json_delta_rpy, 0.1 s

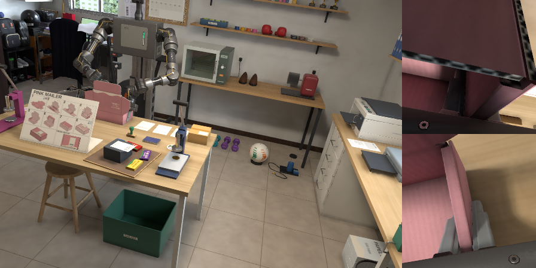R 563 -86 23, 48 -3 -88, -7 -100 0, 9. L 581 138 24, 49 -3 -87, 6 100 0, 10. Base. Camera 2468 927 914, -90 -12 -42, -19 97 13

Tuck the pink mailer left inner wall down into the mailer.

{"right": {"position": {"x": -0.1, "y": 0.0, "z": -0.5}, "grip": 0.00}, "left": {"grip": 0.08}}
